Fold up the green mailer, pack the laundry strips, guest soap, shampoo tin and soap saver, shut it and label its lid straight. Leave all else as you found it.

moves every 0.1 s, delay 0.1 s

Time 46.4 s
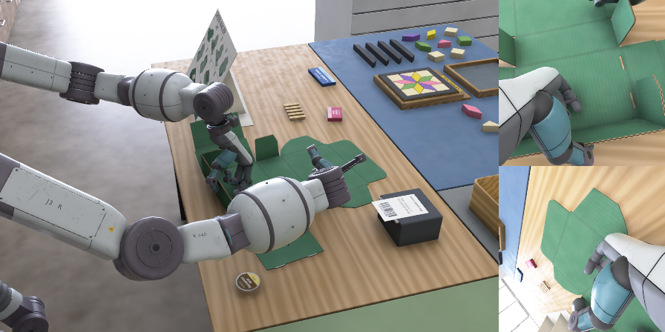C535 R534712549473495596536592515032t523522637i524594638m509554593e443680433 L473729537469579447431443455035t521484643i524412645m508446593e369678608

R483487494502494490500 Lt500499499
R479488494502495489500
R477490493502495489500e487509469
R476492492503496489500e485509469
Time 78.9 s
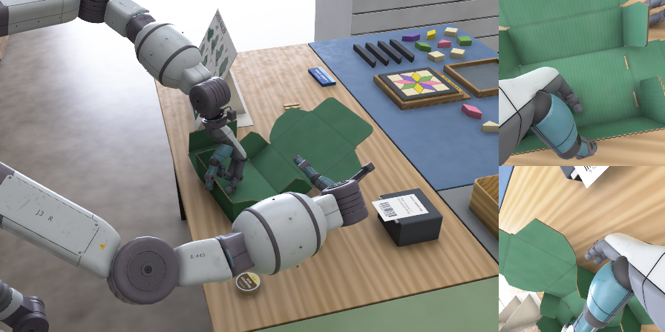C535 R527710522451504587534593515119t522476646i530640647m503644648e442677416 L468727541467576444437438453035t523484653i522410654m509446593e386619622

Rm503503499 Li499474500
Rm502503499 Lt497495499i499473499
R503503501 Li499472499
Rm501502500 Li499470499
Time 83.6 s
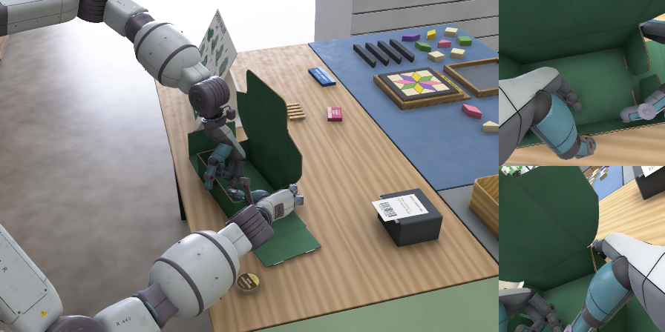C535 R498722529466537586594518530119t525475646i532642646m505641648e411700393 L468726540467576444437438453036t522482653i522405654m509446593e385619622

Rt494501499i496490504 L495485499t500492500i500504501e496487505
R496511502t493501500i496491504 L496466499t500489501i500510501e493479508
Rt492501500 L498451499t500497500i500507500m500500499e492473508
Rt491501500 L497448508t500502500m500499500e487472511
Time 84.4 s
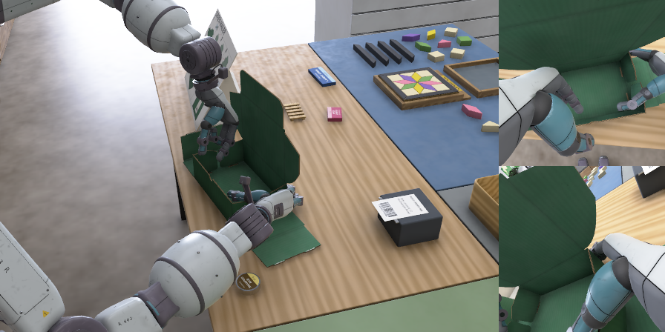C535 R497723530465538586594519529119t521476646i528635650m505641648e411700393 L464698547469576443439438451026t521474653i522411655m509445593e375602631

L484472538501482502500t499500500i500501500m499500500e464481520
Ri501501500 L485484539502482502500t499500500m499500500
Ri501501500 L488496540502482502500t499501500m500500501
L489511542502482502500
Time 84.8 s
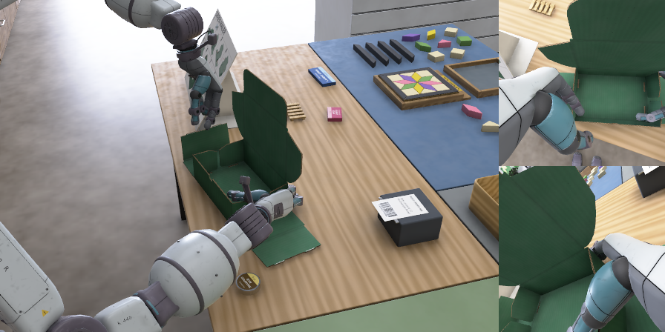C535 R497723530465538586594519529119t521476646i529638648m505641648e411699393 L457685563484577438455439435020t521471653i523415655m508446593e359594640

Rt495501500 L491519544502482501500e475504512
Ri500499500 L491525545502482501500e478506510
Ri500499500 L491527545502482502500e480509509
L491529546503482502500e482511508
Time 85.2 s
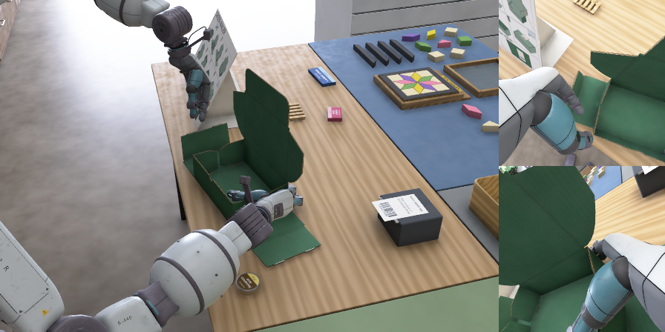C535 R497723530465538586594519529119t522476646i530640647m505641648e411699393 L452693584502578438478440423020t521471653i523414655m508446593e345597646

Ri500499501 L492530545503482501500e483510507
Ri500499501 L492530544502482501500e485510506
L492529543502482501500e487511505
L495532533503482501500e496512502
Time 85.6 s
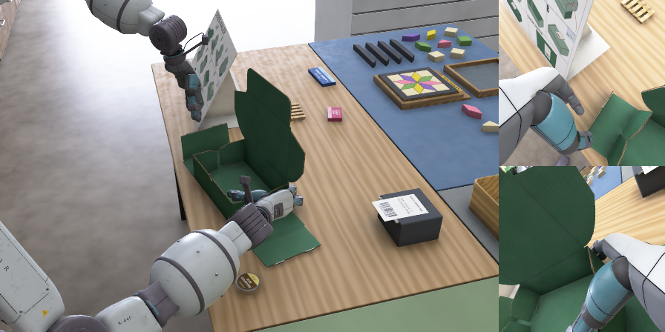C535 R497723530465538586594519529119t522476646i530641647m505641648e411699393 L449704601516580442498441419020t521471653i523414655m508446593e340600648

L501535520503482501500e508512498
L508539500503482501500e523515493
Rt493501500i500497502 L514543485503482501500e534518488
L512533483502487501500e529514489
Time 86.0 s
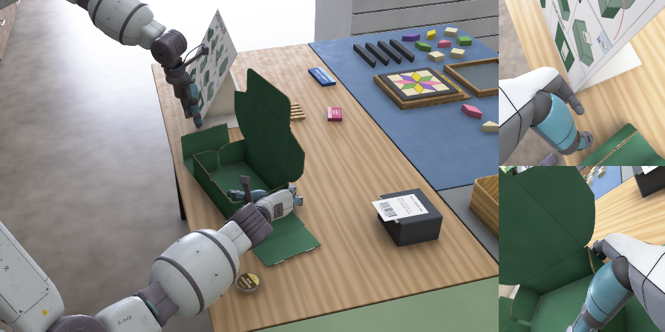C535 R497723530466538586594519529119t522476646i530641647m505641648e411699393 L449718611529582450520444420020t521471653i523414655m508446593e342606648

Ri500496502 L506514492
Rt493502500
hold
Rt493503500i499497501
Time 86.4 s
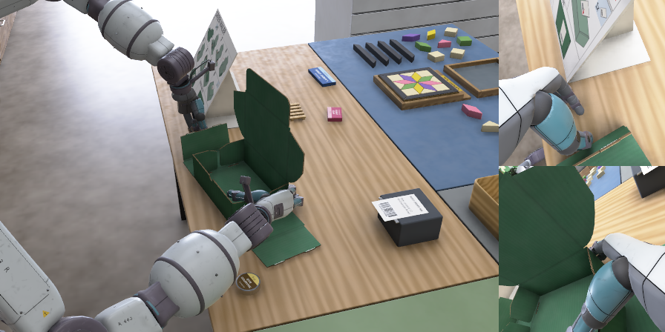C535 R497723529466538586594519529119t522475646i530640648m505641648e411699392 L453726607534583455530445422020t521471653i523414655m508446593e350609645

hold
Ri500497500
Ri500498500 L498502497504499501500
Rt493502500 L495503492511498503500e511506495
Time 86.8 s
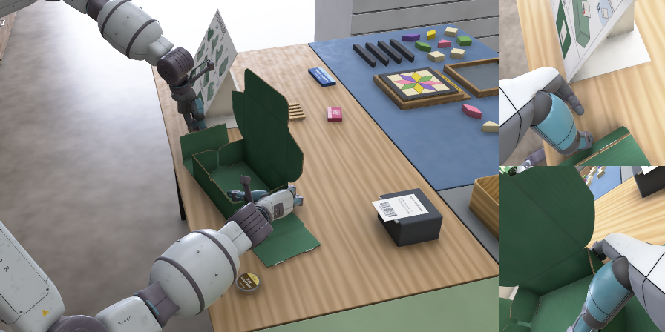C535 R497723530466538586594520529119t522476646i530639648m505641648e411699392 L453727607534583455530445422020t521471653i523414655m508446593e350609645

Ri500499500 L494502488513498504500e514510494
Ri500499500 L496501487511499503500e512510494
L500499488503500500500e501511499
Ri500500501 L504494490493502496500e484510507
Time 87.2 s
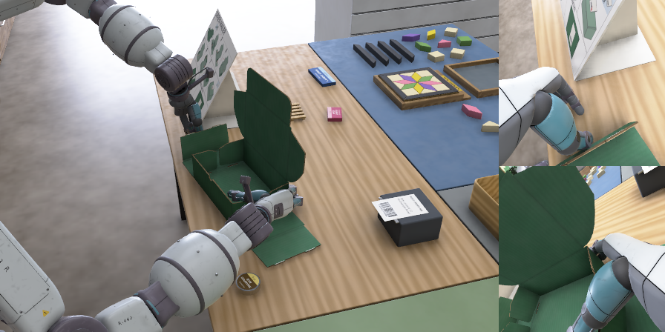C535 R497723529465538586594520529119t521477646i530639647m505641648e412699393 L450727603531590470533460415020t521471653i523414655m508446593e354613643

L504494492486503494500e475509511
Rt494501499 L506492492483503492500e474505510
Rt494500499i499497501 L507493491483503492500
L508494491483503492500t501500501
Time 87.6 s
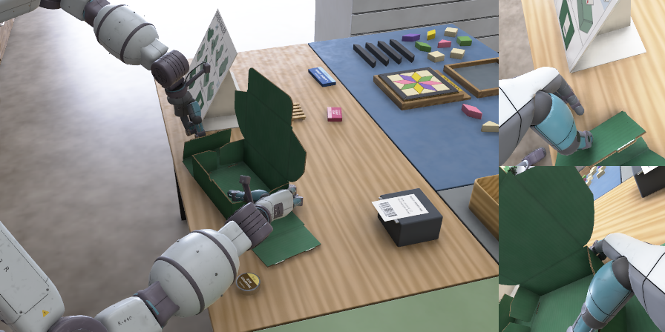C535 R497723530466538586594520529119t521477646i530642647m505641648e412699392 L452724598537581455527444422020t521470653i523414655m508446593e346616646

Rt494500500i500497502 L508494488484503492500
Ri500497502 L510492486486503493500
Rt493501500 L512490482489502495500
L513491479493501497500e506501498
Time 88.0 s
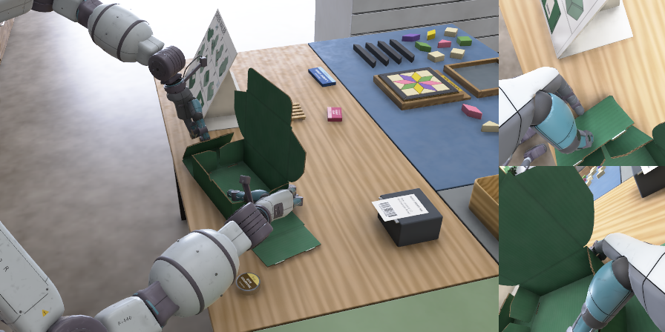C535 R497723529466538586594520529119t522475646i530641647m505641648e411699392 L456720592543565437517426435020t522470654i523414655m508446593e339619648

Ri500496501 L513492476496501498500t500501500e513499496
L514494475e517499494
Rt493502500i500496501 L512497476501501502500e522498492
L509496479505502506500i499500500
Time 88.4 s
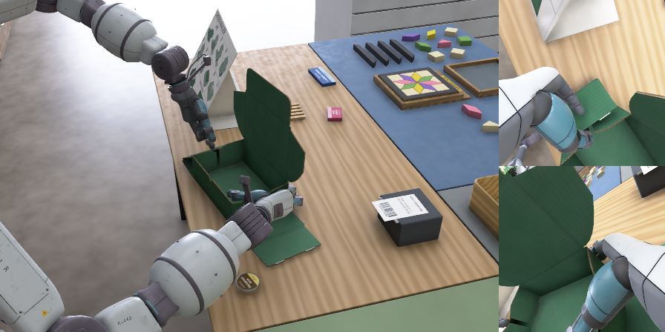C535 R497723529466538586594520529119t522475646i530639648m505641648e411699392 L461716582544559432513421440020t522470654i523414655m508446593e344619646

L506497482510502508500
Rt492502500i500498501 L506497485514500508500
L505500489516498508500
Ri500499501 L505502492517498508500
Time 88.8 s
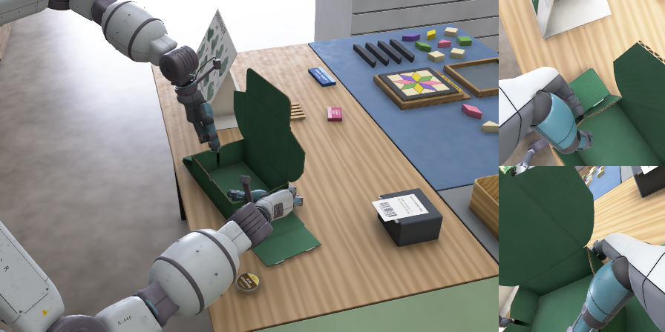C535 R497723530466538586594520529119t522476646i530639648m505641648e411699392 L463714575537571440520431430021t522471654i522414655m508446593e356615642

L504503494517498507500e538487478
Rt494501500 L504503494517498507500e538487476
L504503494517497508500e538490473
L504504494518497508500i500500499e538493471
